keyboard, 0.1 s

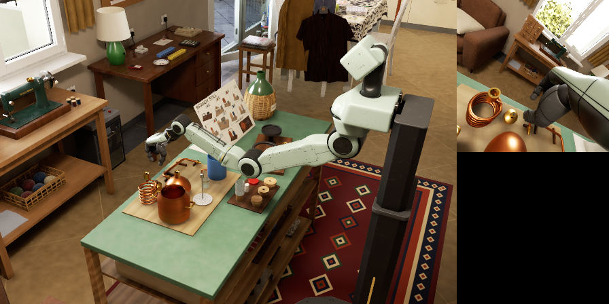R -316 1139 1772, -7 100 5, -83 -9 55, 17, tips 20 31 149, 21 81 150, 8 53 90, -14 48 80. Base. Camera 1314, 1 52 85, 100 -1 0

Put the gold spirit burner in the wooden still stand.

> a1 f18
